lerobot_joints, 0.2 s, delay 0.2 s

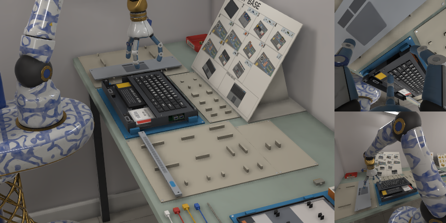R joints -39 24 -13 101 0 58 95, 464 191 66, 2 -10 -99, 37 -92 10, 119, tips 0 -88 143, 50 28 146, -50 29 146. Torso joints 447. Base. Camera -69 -1615 832, 29 84 -46, 94 -34 -3
{"j1.pos": -39.0, "j2.pos": 23.8, "j3.pos": -13.4, "j4.pos": 100.7, "j5.pos": -0.4, "j6.pos": 57.8, "j7.pos": 94.9, "grip.pos": 84, "thumb_x.pos": 0.0, "thumb_y.pos": -87.6, "thumb_z.pos": 143.3, "index_x.pos": 50.2, "index_y.pos": 28.4, "index_z.pos": 146.4, "middle_x.pos": -49.7, "middle_y.pos": 29.4, "middle_z.pos": 146.5, "t1.pos": 447.3, "forward.pos": 0.0, "left.pos": 0.0, "turn_left.pos": 0.0}

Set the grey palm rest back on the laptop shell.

{"j1.pos": -45.7, "j2.pos": 28.9, "j3.pos": -15.5, "j4.pos": 93.8, "j5.pos": 1.7, "j6.pos": 61.9, "j7.pos": 115.9, "grip.pos": 84, "thumb_x.pos": 0.0, "thumb_y.pos": -87.8, "thumb_z.pos": 143.2, "index_x.pos": 50.5, "index_y.pos": 28.5, "index_z.pos": 146.4, "middle_x.pos": -49.6, "middle_y.pos": 29.9, "middle_z.pos": 146.4, "t1.pos": 447.3, "forward.pos": 0.2, "left.pos": 0.0, "turn_left.pos": 0.0}
